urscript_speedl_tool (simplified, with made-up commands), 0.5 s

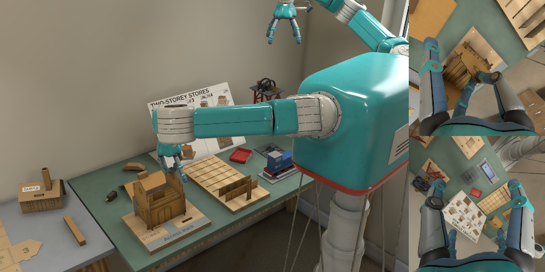R 288 392 1509, 0 100 0, -75 0 -66, 126, tips 0 -73 123, 72 0 123, 0 72 123, -72 0 123. L -130 749 1158, 4 100 4, 81 -6 58, 0, tips 0 7 123, 84 0 118, 0 -5 123, -83 0 119. Base. Camera 931, -1 47 88, 100 2 0

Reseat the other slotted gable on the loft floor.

right: speedl(in_tool([0.000, 0.000, 0.000, 0.00, 0.00, 0.00]), a=5)
right: rq_move(0)
right: set_thumb([0.000, 0.000, 0.000])
right: set_index([0.000, 0.000, 0.000])
right: set_middle([0.000, 0.000, 0.000])
right: set_ring([0.000, 0.000, 0.000])
left: speedl(in_tool([0.000, 0.010, 0.000, 0.09, 0.00, 0.01]), a=5)
left: rq_move(255)
left: set_thumb([0.000, 0.000, 0.000])
left: set_index([-0.011, 0.000, 0.005])
left: set_middle([0.000, 0.000, 0.000])
left: set_ring([-0.004, 0.000, -0.004])
set_base([0.000, 0.000, 0.000])
